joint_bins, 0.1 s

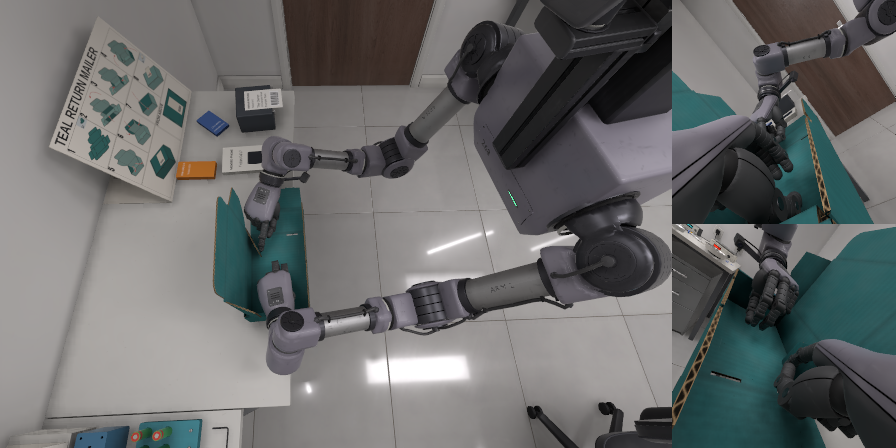R joints 20 0 95 43 -81 -49, 573 -129 801, 16 24 -96, 54 79 29, 0, tips 33 78 94, 26 110 121, 5 41 64, -11 37 59, -27 36 54. L joints 32 -6 77 59 -98 -72, 555 27 823, 0 -44 -90, 1 90 -44, 24, tips 17 -31 123, 22 -69 126, 5 -70 125, -11 -40 66, -27 -38 60. Torso joints 382. Base. Camera 504 263 1667, -13 -39 -91, -97 25 3

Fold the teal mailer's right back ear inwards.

128 128 128 128 128 128 0 128 128 128 128 128 128 128 128 128 128 128 128 128 128 128 128 128 128 128 128 128 166 128 128 128 128 128 128 128 128 128 128 128 128 128 128 128 128 128 128 128
